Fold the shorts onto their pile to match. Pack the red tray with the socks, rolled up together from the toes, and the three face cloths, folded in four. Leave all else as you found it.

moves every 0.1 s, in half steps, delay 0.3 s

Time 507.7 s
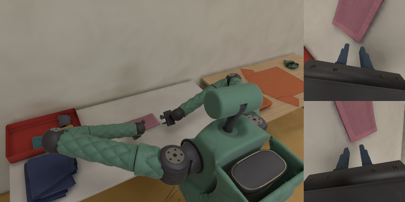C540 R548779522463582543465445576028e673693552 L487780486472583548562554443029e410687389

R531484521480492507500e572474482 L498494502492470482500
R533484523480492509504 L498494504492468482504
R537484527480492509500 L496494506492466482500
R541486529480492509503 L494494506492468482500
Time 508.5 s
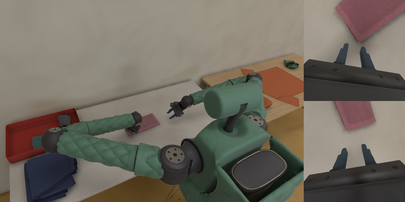C540 R561772532452586515463465586039e704683543 L485777488481594529592528471033e410686388

R555486543480492509500 L488494516492468482500e504502514
R559488548480492509503 L486496516494468482500
R561488548480492509500 L484496518494468484500
R563488550480492509504e543510471 L484496518492468484500
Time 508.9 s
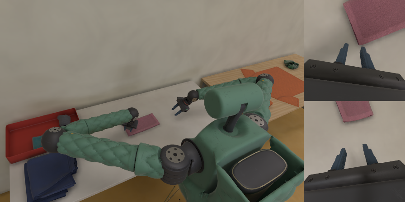C540 R572770540446584500461475588045e719680535 L482777491487597520599514493035e410686388

R567490552480494507500e537512473 L481496520492468482500
R567490554480492507504e531518477 L481498522494468482500
R571492556480492509500e523522481 L479498521494468482500
R573494558480492509504e516516486 L481496524492468482500
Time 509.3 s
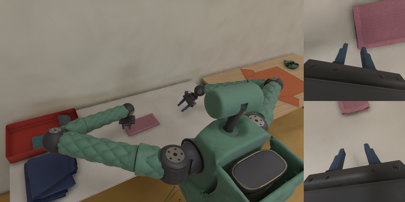C540 R585768551440579485457485589052e731680527 L479776495496599513599502516036e410687389

R574494560480494509500e508512492 L479496525494468482500
R573494558482494510500 L481498524494470482500
R545494537488496506500 L488498514496480490500
R516496510
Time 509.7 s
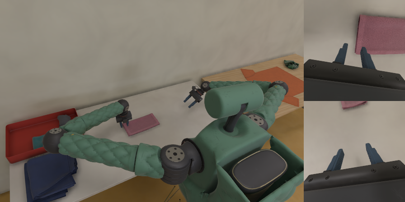C540 R601767563437572470453495588060e739683521 L475776500507599508592491539036e411689389

hold
hold
hold
R500498498
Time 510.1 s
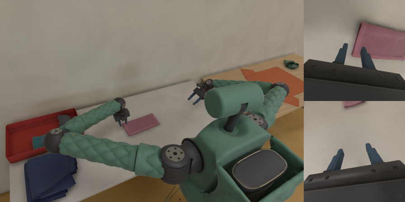C540 R609766570435567464452500587060e740685519 L473776503512599507586486549036e411690390

L498498496
R498498496
hold
hold
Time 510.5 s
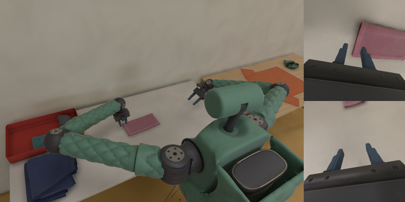C540 R609766570435567464452500587060e740685519 L473776503512599507586487549036e411690390

hold
L508516500500500498503
L516532504
L518542504
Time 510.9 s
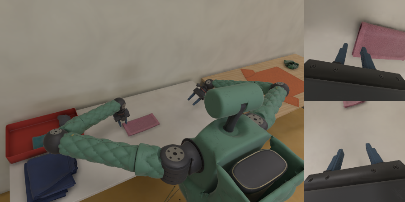C540 R608767570435567464452500587060e740685519 L473776503512599507586487549036e411690390

L518540506500498500500e509520532
L518542504e509522530
L518538504e509522528
L512530500e509520524
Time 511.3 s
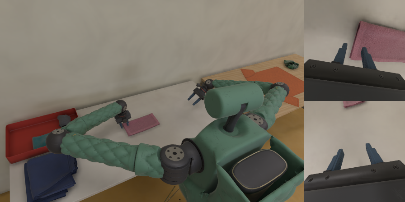C540 R608767570435567464452500587060e740685519 L476783504512599507586486549039e412693392

L504518498e506512516
L500512498
L498510498502500500495
L500504498
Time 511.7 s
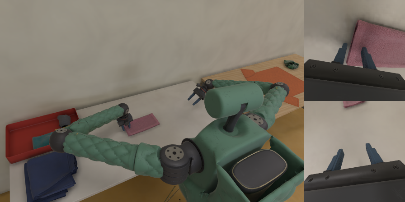C540 R608767570435567464452500587060e740685519 L479791505512599506585486550039e413696396

L504500500500500500489
L506500502
L506500502500500500492
L506500502
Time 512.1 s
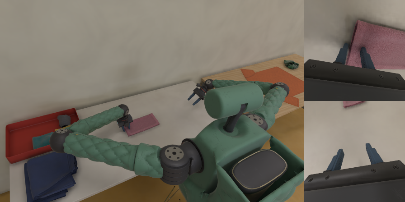C540 R608766570435567464452500587060e741685519 L479792505512599507585486550028e413697396

R498496498 L504502500500500502495
L504500500
L504502500500498500494
L504502500
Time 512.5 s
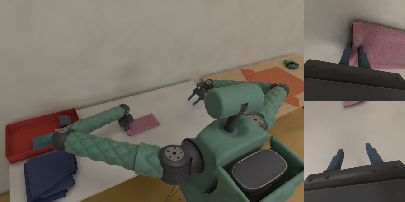C540 R608767570435567464452500587060e740685519 L481792506512599507585486550016e414698398

L504500500500500500494
L506500500500500500494
L504502500500500500495
L502502500500500500495
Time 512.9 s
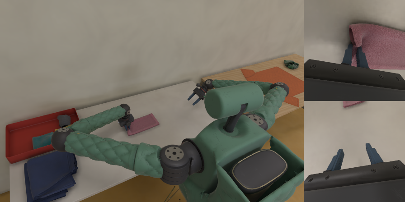C540 R608766570435567464452500587060e740685519 L482792507512599507585486551011e414698399

L500500498500500500495
hold
hold
hold
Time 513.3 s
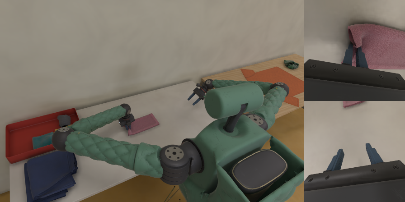C540 R608767570435567464452500587060e740685519 L482792507512599507585486550011e414698400

L502474500504500496500
L506448502506500492500
L508434502508500488500e494484486
L516434504506500488500e496482494
L522438511502500496500e503480520
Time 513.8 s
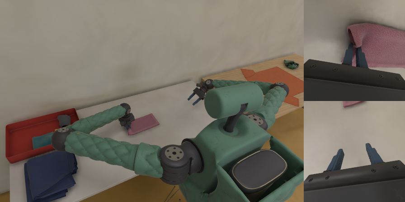C540 R608767570435567464452500587060e740685519 L483789508514599509585483550010e414698399

L530442517496500506500e511474548
L539446523492500512500
L547452525492500514500
L553460529490500518500
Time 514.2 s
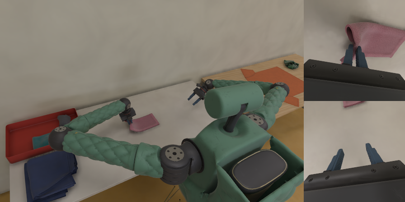C540 R608766570435567464452500588060e740685519 L487777510519598511584478550010e413693397

L557466531485500524500
L561474534483500528500e559466630
Re490500510 L563484534483500528500
L565494536483500530500
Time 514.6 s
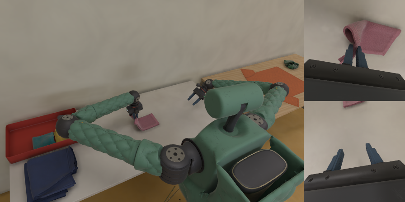C540 R608767570435567464452500587060e740685519 L497768516507600504586491551010e417687411

L561502536483502530500
L557516531483502530500
L553518529483500530500
L545520525483500528500
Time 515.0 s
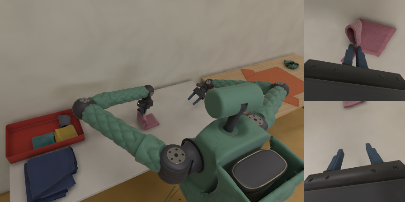C540 R608766570435567464452500587060e740685519 L510765524487599492585516550010e430680436

L538522519485500524500
L532524515487500522500
L528526513489500522500
L522528513489500520500
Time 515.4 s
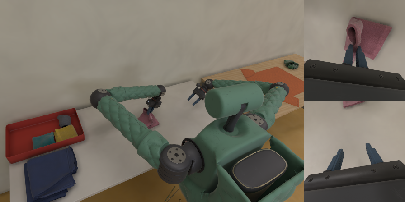C540 R608767570435567464451500587060e740685519 L521770530467592480580539547009e448679457

L520530511489500520500
L516534506492500516500e563524544
L514536504494502512500
L508538504494502510500
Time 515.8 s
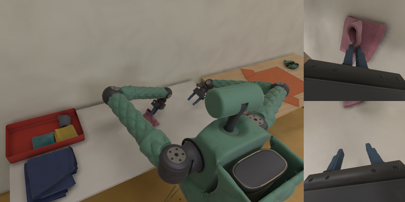C540 R608766570435567464452500587060e740685519 L526776533454584472572554543009e461682469

L506540502494500510500
L504524500
L502508498500500502500
hold
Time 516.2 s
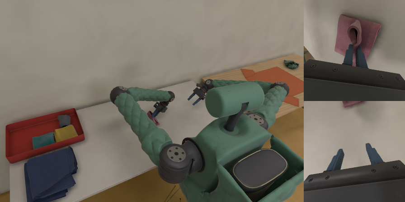C540 R608767570435567464452500587060e740684519 L529785535446578468567563539009e471686476

hold
L498496496
L498496496500500500510
hold
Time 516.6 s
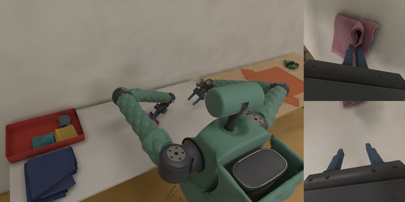C540 R608766570435567464452500587060e740684519 L529787535445577467566564539009e474689477

L496496496500500500511
hold
L494496496500500500504
L496496496
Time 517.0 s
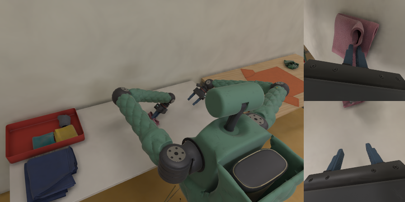C540 R608767570435567464452500587060e740684519 L529787535445577467566564539019e474689477

L496496496
L506498500
L518498506e532496519
L526498513e549478529
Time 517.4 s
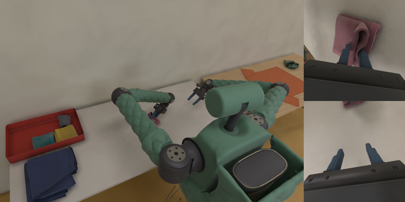C540 R608767570435567464452500587060e740684519 L528787534445576467566564539024e473689477

L528494517e551480529
L528496515e543500523
L528498513e536516517
L528496515e540516519
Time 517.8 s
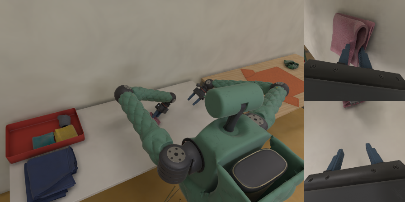C540 R608766570435567464452500587060e740685519 L532787537445576467566565539024e477686479

L526496515502500500509
L520494509504500494500
L510484502510500484512
L498478496515500476500
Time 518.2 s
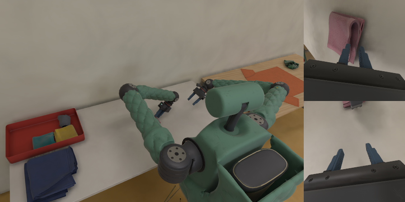C540 R608766570435567464452500587060e740684519 L538787540445576467566564539024e483685483

L496478496515500474509
L498478496515500474500
L500478496515500474509
L498478496515500476500e453502469
